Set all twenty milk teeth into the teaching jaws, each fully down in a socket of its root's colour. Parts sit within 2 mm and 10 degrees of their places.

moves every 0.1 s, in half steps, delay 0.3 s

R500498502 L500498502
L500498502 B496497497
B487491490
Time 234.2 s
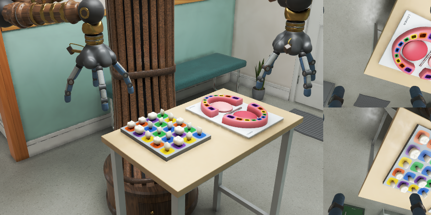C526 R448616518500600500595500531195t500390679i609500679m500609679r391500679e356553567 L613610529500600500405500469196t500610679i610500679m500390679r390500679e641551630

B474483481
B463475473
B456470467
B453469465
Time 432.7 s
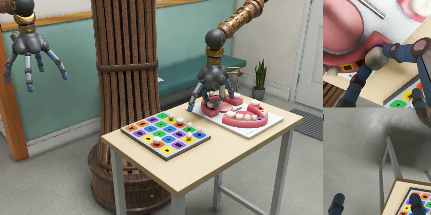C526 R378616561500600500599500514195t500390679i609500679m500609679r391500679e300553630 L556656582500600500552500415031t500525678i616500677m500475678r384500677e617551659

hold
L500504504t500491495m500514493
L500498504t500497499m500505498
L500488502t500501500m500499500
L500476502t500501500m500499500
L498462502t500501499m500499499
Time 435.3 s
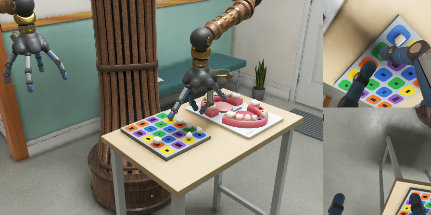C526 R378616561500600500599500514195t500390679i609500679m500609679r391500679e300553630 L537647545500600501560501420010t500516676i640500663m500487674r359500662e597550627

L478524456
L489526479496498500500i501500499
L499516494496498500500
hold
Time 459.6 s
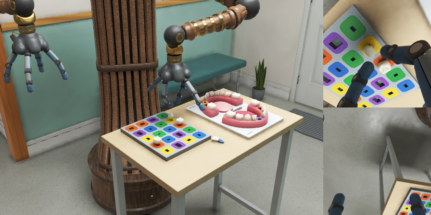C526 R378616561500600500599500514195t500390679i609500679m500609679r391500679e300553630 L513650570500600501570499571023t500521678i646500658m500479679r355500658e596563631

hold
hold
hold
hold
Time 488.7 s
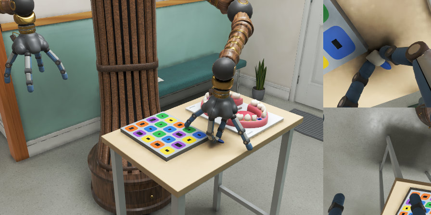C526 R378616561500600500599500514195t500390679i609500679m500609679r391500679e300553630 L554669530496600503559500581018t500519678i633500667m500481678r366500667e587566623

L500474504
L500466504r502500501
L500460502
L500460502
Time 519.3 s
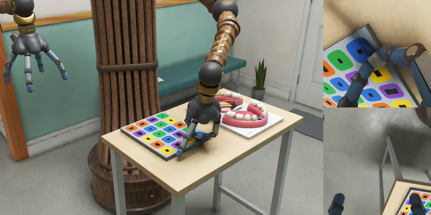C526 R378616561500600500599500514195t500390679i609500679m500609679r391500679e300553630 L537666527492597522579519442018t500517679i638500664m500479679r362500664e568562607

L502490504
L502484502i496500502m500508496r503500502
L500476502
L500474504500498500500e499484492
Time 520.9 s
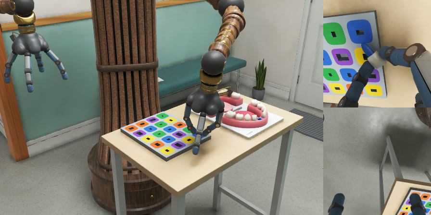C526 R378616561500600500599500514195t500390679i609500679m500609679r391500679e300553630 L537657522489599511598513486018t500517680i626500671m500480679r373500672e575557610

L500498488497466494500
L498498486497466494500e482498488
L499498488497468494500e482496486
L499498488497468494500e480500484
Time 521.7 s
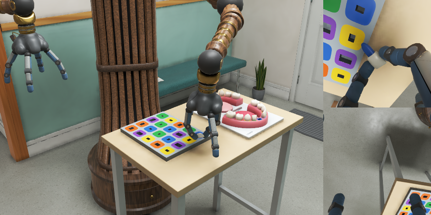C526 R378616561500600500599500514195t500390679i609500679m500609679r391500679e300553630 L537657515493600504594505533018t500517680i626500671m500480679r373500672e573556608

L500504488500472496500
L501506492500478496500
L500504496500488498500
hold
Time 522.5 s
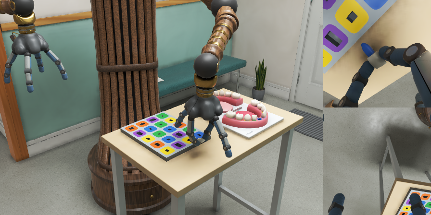C526 R378616561500600500599500514195t500390679i609500679m500609679r391500679e300553630 L537659510497600503576500565018t500517680i626500671m500480679r373500672e567557605

L500534502
L500530502e471514492
L499522506
L497512510
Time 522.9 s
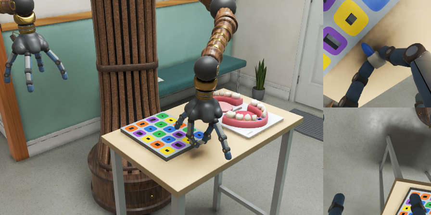C526 R378616561500600500599500514195t500390679i609500679m500609679r391500679e300553630 L537662510497600503576500565018t500517680i626500671m500480679r373500672e565559605

L494504513
L496498513
L497496508
L497494506
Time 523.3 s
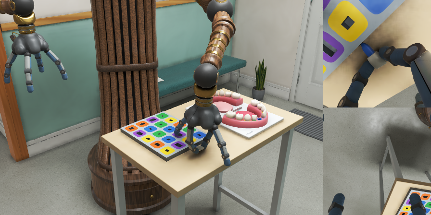C526 R378616561500600500599500514195t500390679i609500679m500609679r391500679e300553630 L536668511497600504576500565018t500517680i626500671m500480679r373500672e563561604

L495486507500500498500
L497476508498500498500
L495478509496500499500
L495484511
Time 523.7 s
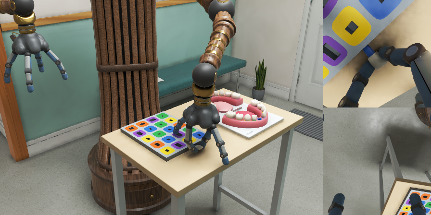C526 R378616561500600500599500514195t500390679i609500679m500609679r391500679e300553630 L535667512497600503576500565018t500517680i626500671m499480679r373500672e565561605

L495488511498500498500
L495488509498500498500
L495488511
L495490511m502508496r501500500
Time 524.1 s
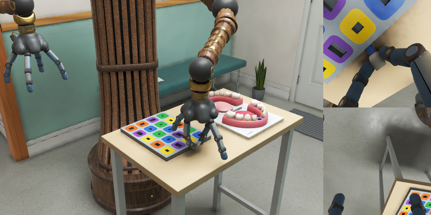C526 R378616561500600500599500514195t500390679i609500679m500609679r391500679e300553630 L534663514499600501576500565018t500517679i626500671m499480679r373500672e568559606

L495492511
L494492513500500500500
L494492513
L492494513e498494496
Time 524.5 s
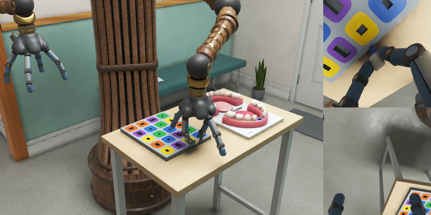C526 R378616561500600500599500514195t500390679i609500679m500609679r391500679e300553630 L532661515500600500576500565017t500517679i626500671m500480679r374500672e571558607

L494496513
L493496511
L497498508
hold
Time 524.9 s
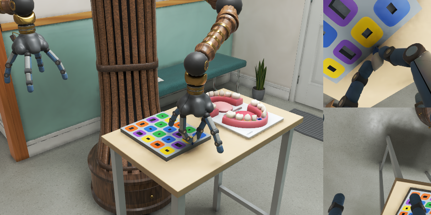C526 R378616561500600500599500514195t500390679i609500679m500609679r391500679e300553630 L531660517500600500576500565017t500517679i626500671m501480679r374500672e572556608

hold
L500498502
hold
Lm500507497
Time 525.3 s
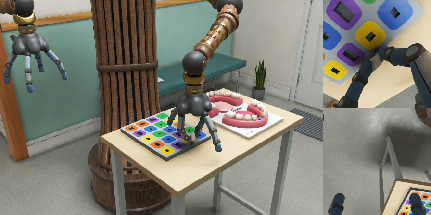C526 R378616561500600500599500514195t500390679i609500679m500609679r391500679e300553630 L530660519500600500576500565017t500517679i626500671m501481679r374500672e573556608

L502494502
L504488500
L504480500
L502472502
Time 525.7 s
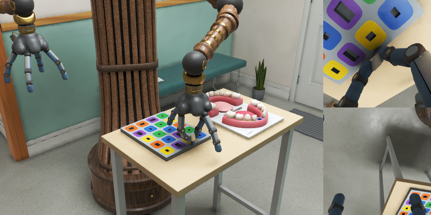C526 R378616561500600500599500514195t500390679i609500679m500609679r391500679e300553630 L530660519500600500576500565017t500517679i626500671m501481679r374500672e573556608

L491466507500502500500
L470464518500504500500
L449472527500508498500e491484489
L439486530502510498500e480490484
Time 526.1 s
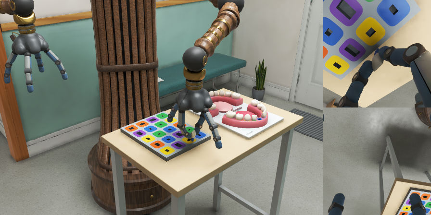C526 R378616561500600500599500514195t500390679i609500679m500609679r391500679e300553630 L530655518500600500576500565017t500517679i626500671m501481679r374500672e574554608

L436496532502510500500e476498483
L436502532502512500500
L447506527502510500500
L464512521502508500500
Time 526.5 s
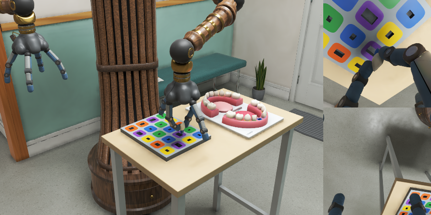C526 R378616561500600500599500514195t500390679i609500679m500609679r391500679e300553630 L518651523501600500580499560017t500517679i626500671m501481679r374500672e574550607

L483512512502506500500
L495506507
hold
hold
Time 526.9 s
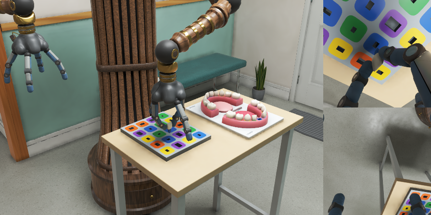C526 R378616561500600500599500514195t500390679i609500679m500609679r391500679e300553630 L507653528502600502584497554017t500517679i626500671m501481679r374500672e570552605

Lt500494497m499507497
L502500502494502501500
L502506502488502501500
L504512503486502502500
L502516504486502502500
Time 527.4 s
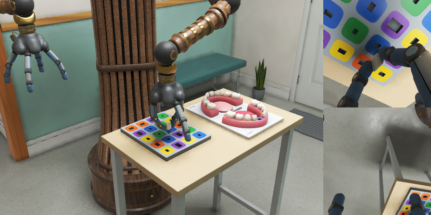C526 R378616561500600500599500514195t500390679i609500679m500609679r391500679e300553630 L507653529502600502584497554017t500517679i626500671m500481679r374500672e570552605

L500518502488502501500
L500518502e498508502
L500516502
L502516502
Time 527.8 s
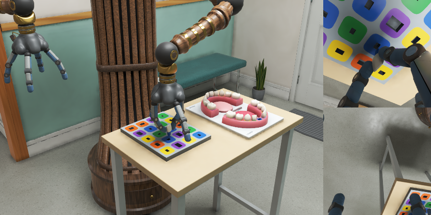C526 R378616561500600500599500514195t500390679i609500679m500609679r391500679e300553630 L507656528501600491585504552017t500517679i626500671m499480679r374500672e574554608

L502516504
L502512504
L502508502
hold
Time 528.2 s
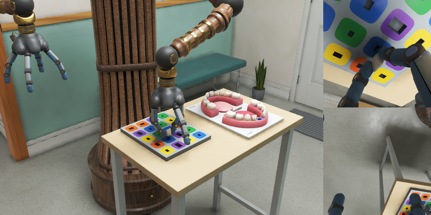C526 R378616561500600500599500514195t500390679i609500679m500609679r391500679e300553630 L507660528501600490586504552017t500517679i626500671m499480679r374500672e573555608

hold
hold
Lt500498499m501504499
Lt500499500m500501500
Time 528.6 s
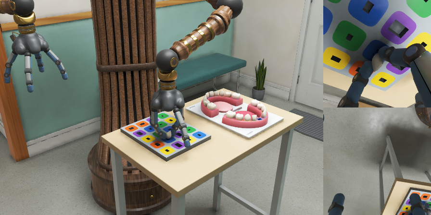C526 R378616561500600500599500514195t500390679i609500679m500609679r391500679e300553630 L507662528501600490586505552017t500517679i626500671m499480679r374500672e573557609

Lt500501500m500499500
Lt500502499m500499499
Lt500502499m500498499
Lt500503500m500497500
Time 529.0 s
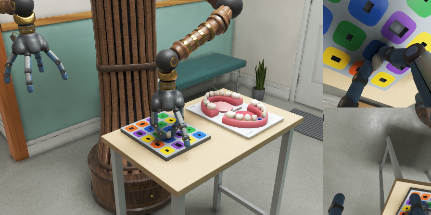C526 R378616561500600500599500514195t500390679i609500679m500609679r391500679e300553630 L507662528501599490586505552019t500518680i626500671m500480680r374500672e573557609

Lt500506500i508500495m500495500r492500495
Lt500505500i512500492m500498500r487500492
Lt500503500i515500490r484500489
Li511500492r489500492
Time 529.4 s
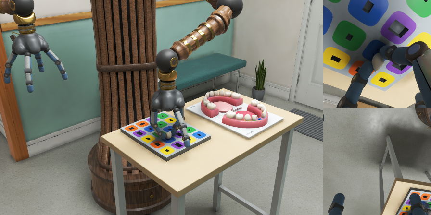C526 R378616561500600500599500514195t500390679i609500679m500609679r391500679e300553630 L507662528501599490586505552024t500521679i627500671m500477679r374500672e573557609

Li507500494r493500494
Li504500497r496500496
hold
Lr498500498
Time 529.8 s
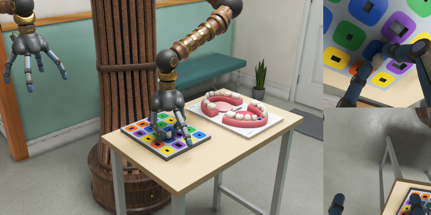C526 R378616561500600500599500514195t500390679i609500679m500609679r391500679e300553630 L507662528501599490586505552030t500525679i642500661m500475679r359500662e573557609

hold
hold
L500488504
L500478504
L502470502
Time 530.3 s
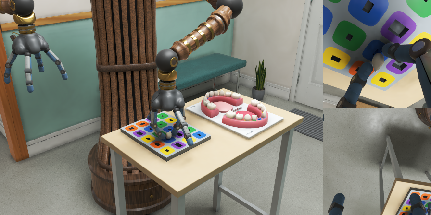C526 R378616561500600500599500514195t500390679i609500679m500609679r391500679e300553630 L507662528501599490586505552030t500525679i646500658m500476679r355500658e573557609

L502468502500502500500
L502478502500510500500e499486494
L502492502502520502500e495490493
L500496502502528502500
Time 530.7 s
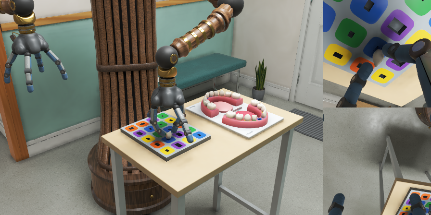C526 R378616561500600500599500514195t500390679i609500679m500609679r391500679e300553630 L507658528501599490586505551030t500525679i646500658m500476679r355500657e575554609

L502496500502532500500
L502496502502534500500
L502496502502536500500
L502496502502536500500
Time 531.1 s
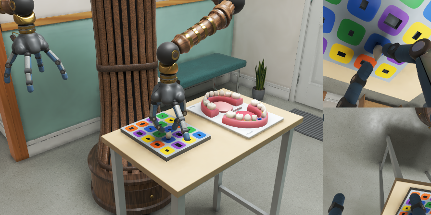C526 R378616561500600500599500514195t500390679i609500679m500609679r391500679e300553630 L507656528499600491593505536030t500525679i646500658m500476679r355500657e575552608

L500496502502534500500
L502496500502534498500e489492491
L502496500502534498500
L502496502502534500500
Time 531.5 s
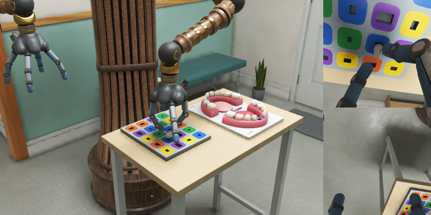C526 R378616561500600500599500514195t500390679i609500679m500609679r391500679e300553630 L507655528497600493599504513030t500525679i646500658m500476679r355500657e575552608

L502496502502534500500
L502496502502534498500
L500496502502536498500e485496490
L500496502502536498500
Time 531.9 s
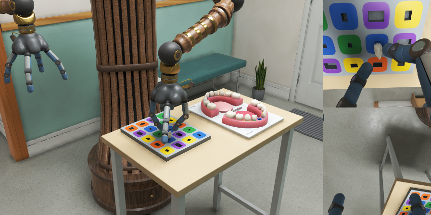C526 R378616561500600500599500514195t500390679i609500679m500609679r391500679e300553630 L507655528497600496599503486030t500525679i646500658m500476679r355500657e574550607

L502494502502534498500
L502496502500534498500
L502496500500534498500e489496493
L500496502502534498500
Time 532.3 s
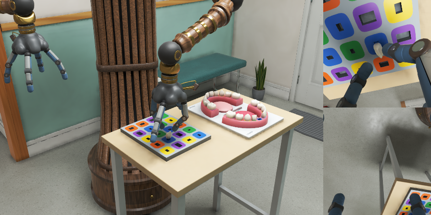C526 R378616561500600500599500514195t500390679i609500679m500609679r391500679e300553630 L507654528498600498590501456030t500525679i646500658m500476679r355500657e572549606

L500494502502534498500
L502496502500530498500
L502496502500524498500e491496495
L502496502500512500500
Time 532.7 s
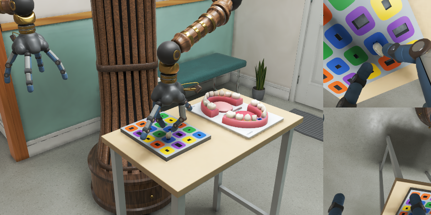C526 R378616561500600500599500514195t500390679i609500679m500609679r391500679e300553630 L507653528499600500575501434030t500525679i646500658m500476679r355500657e570548605

hold
hold
hold
L500520502t500495500m500505500
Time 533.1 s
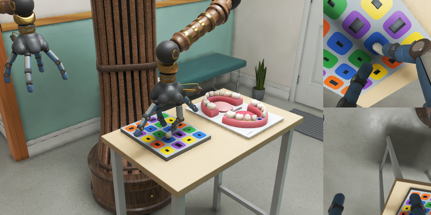C526 R378616561500600500599500514195t500390679i609500679m500609679r391500679e300553630 L507653527500600500565500424030t500525679i646500658m500476679r355500657e570547604

L502538500t500496498i499500501m500505497r501500501
L500540500t500498500i500500499m500503500r499500500
L500530502t500498499i500500499m500503499e483516494
L501518506t500495498i498500502m500507497r504500503
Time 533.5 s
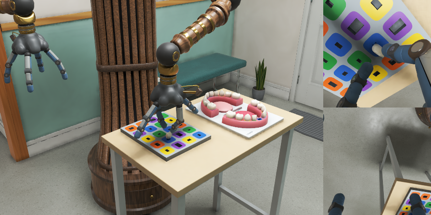C526 R378616561500600500599500514195t500390679i609500679m500609679r391500679e300553630 L507656527500600500565500424025t500522679i646500658m500478679r355500657e570548604

L500506504t500499500i501500499m500501500r501500501
Lt500498499i499500502m500504498r502500502
Lt500501501i500500499m500497502r498500498
Lt500499499i502500498m500501499r501500500
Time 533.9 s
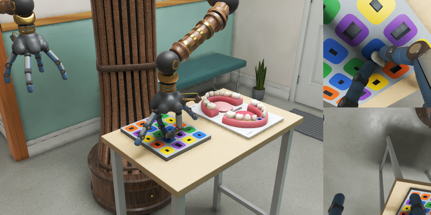C526 R378616561500600500599500514195t500390679i609500679m500609679r391500679e300553630 L507662527500600500565500424015t500518677i646500658m500484677r356500659e568552604

Lt500496498i497500502m500506497r503500502
Lt500501500i501500499m500499500r497500497
Lt500502502i502500499m500497503r494500494
Lt500503502m500496502
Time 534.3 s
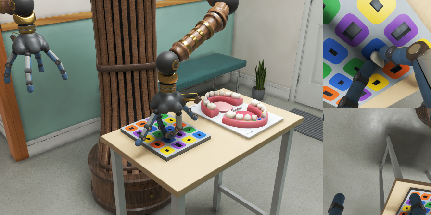C526 R378616561500600500599500514195t500390679i609500679m500609679r391500679e300553630 L507662527500600500565500424013t500517677i644500659m500484676r360500663e568552604

Lt500497499i498500502m500504498r496500496
Lt500499501i499500500m500501501r494500495
Lt500496501i500500499m500502502
Li502500498m500501502
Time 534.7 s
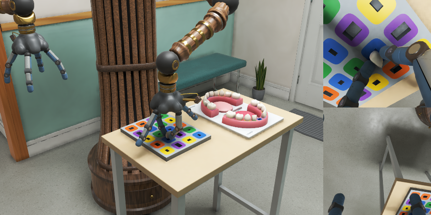C526 R378616561500600500599500514195t500390679i609500679m500609679r391500679e300553630 L507662527500600500565500424016t500519678i646500658m500483677r360500663e568552604

Lt500495500m500505500
Lt500498499m500503499
Lt500495497i497500503m500508495r501500501
Lt500491494i494500505m500514491r505500505
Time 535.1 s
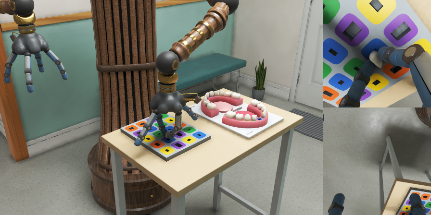C526 R378616561500600500599500514195t500390679i609500679m500609679r391500679e300553630 L507662527500600500565500424011t500515680i646500657m500484680r355500658e568552604

Lt500489494i492500506m500515491r510500508
Lt500490494i492500506
L502496504i492500506r508500506
L502492504i492500505r508500506
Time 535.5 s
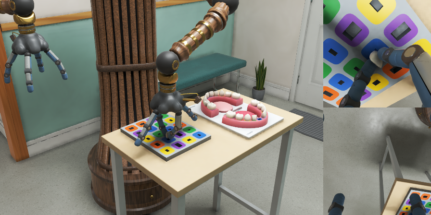C526 R378616561500600500599500514195t500390679i609500679m500609679r391500679e300553630 L507662527500600500565500424009t500514679i642500661m500486678r358500661e568552604

L500488502i492500505r508500505
L500486502i492500505r508500505
L502476504i493500504r507500504
L502466504i493500504r507500504
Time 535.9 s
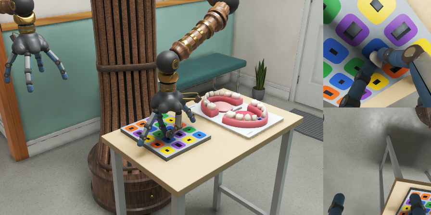C526 R378616561500600500599500514195t500390679i609500679m500609679r391500679e300553630 L507661527500600500565500424009t500514678i632500668m500486678r368500669e568552604

L502474502i493500504r506500503
hold
Li494500503r504500502
Li495500503r504500502
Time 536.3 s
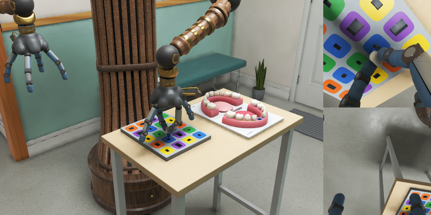C526 R378616561500600500599500514195t500390679i609500679m500609679r391500679e300553630 L507656528500600500565500424009t500514678i623500673m500486678r378500674e570549604

hold
hold
L502478504500502500500
L509458505500504500500
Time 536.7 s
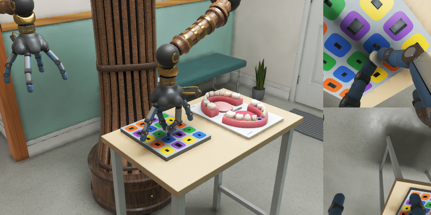C526 R378616561500600500599500514195t500390679i609500679m500609679r391500679e300553630 L507656527500600500565500424009t500514678i617500676m500486678r382500676e569549604

L527442509500504500500e523464507
L548438516500506500500e541460519
L573450523500506500500e552468528
L592470529500506500500e562480541
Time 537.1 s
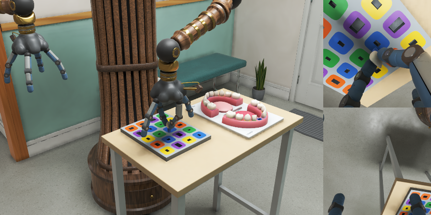C526 R378616561500600500599500514195t500390679i609500679m500609679r391500679e300553630 L508650528500600500564500423009t500514678i616500677m500486678r383500677e571547605

L600484530500506500500e560492545
L600492528502504502500e556492547
L599498530502504502500e552496548
L599498530500506500500e548498546
